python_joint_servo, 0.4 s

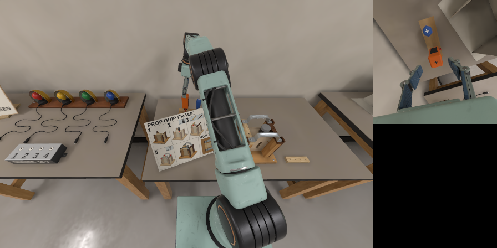R joints -16 56 -15 49 19 75 99, 692 142 997, 3 11 -99, -99 12 -2, 80. Torso joints 369. Base. Head 0 50. Camera -3 135 1501, 64 0 -77, 0 -100 0
arm.servo_j([-0.279, 0.970, -0.265, 0.847, 0.330, 1.308, 1.736])
arm.gripper.move(0.080)
torso.move(0.369)
base.move(0.000, 0.000, 0.000)
head.move(-0.001, 0.874)

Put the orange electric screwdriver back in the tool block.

arm.servo_j([-0.270, 0.958, -0.267, 0.761, 0.324, 1.405, 1.756])
